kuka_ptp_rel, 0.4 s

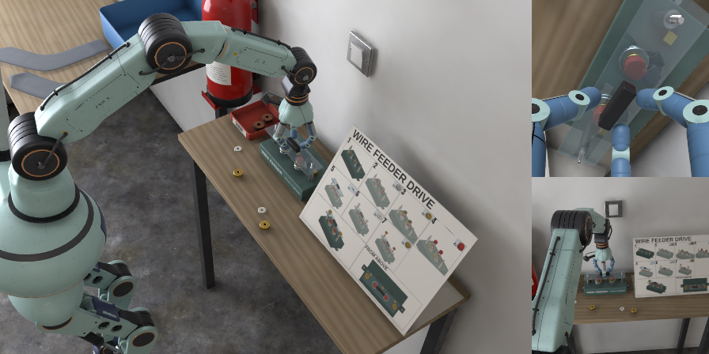R joints 8 44 68 1 59 -13, 603 -83 118, 0 0 -100, 100 9 0, 36, tips 0 -28 146, 21 13 146, -21 13 146. Torso joints 269. Base. Camera -75 -1178 1361, 32 60 -73, 88 -47 1

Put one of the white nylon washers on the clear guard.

PTP_REL {A1 0.39, A2 -5.02, A3 5.56, A4 0.07, A5 -0.51, A6 -0.43}
GRIP(31.8)
SET_thumb({thumb_x 0.0, thumb_y 0.6, thumb_z 0.8})
SET_index({index_x 0.2, index_y -0.4, index_z 0.8})
SET_middle({middle_x -1.1, middle_y -0.3, middle_z 0.3})
